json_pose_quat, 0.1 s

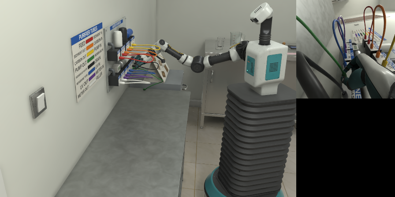R 712 -424 1032, 74 -8 -67, 36 88 30, 1, tips 14 35 123, 16 59 124, 6 45 63, -10 43 56, -22 42 51. Base. Camera 1074 1535 1668, -21 -89 -40, -97 22 0
{"arm": {"position": [0.712, -0.424, 1.032], "rotation": [0.401, 0.234, 0.883, 0.064], "gripper": 0.001, "thumb": [0.014, 0.035, 0.123], "index": [0.016, 0.059, 0.124], "middle": [0.006, 0.045, 0.063], "ring": [-0.010, 0.043, 0.056], "little": [-0.022, 0.042, 0.051]}, "base": [0.000, 0.000, 0.000]}

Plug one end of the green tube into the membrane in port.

{"arm": {"position": [0.716, -0.424, 1.033], "rotation": [0.401, 0.246, 0.880, 0.059], "gripper": 0.000, "thumb": [0.020, 0.071, 0.105], "index": [0.024, 0.025, 0.105], "middle": [0.006, 0.044, 0.063], "little": [-0.021, 0.041, 0.052]}}
